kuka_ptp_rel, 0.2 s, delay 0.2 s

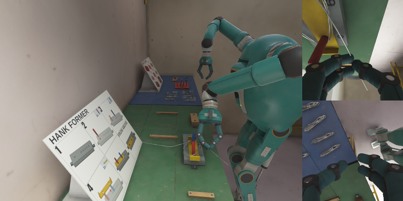R joints 134 81 -123 140 -76 61 92, 300 -222 190, 0 0 -100, -94 34 0, 16, tips 0 -17 145, 12 16 147, -12 16 147. L joints 63 90 -77 119 -126 90 -134, 367 514 81, 6 61 -79, -99 10 1, 0, tips 0 7 144, 12 -6 144, -12 -4 143. Torso joints 476. Base. Camera 488 1163 494, 14 -93 -33, -99 -14 -3

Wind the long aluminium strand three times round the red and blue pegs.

R: PTP_REL {A1 -0.04, A2 -0.02, A3 0.00, A4 -0.08, A5 0.02, A6 -0.01, A7 -0.07}
R: GRIP(16.6)
L: PTP_REL {A1 0.11, A2 -1.95, A3 1.07, A4 -2.37, A5 4.63, A6 2.75, A7 5.48}
